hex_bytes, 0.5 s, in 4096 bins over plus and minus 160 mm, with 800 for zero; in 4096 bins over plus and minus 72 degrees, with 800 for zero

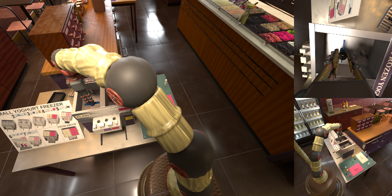R -340 609 430, 0 100 0, -37 0 93, 26. Base. Camera 887, 0 81 58, 100 -1 0

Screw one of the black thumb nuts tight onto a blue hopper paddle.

7F57F97FA800800800FEE800800800
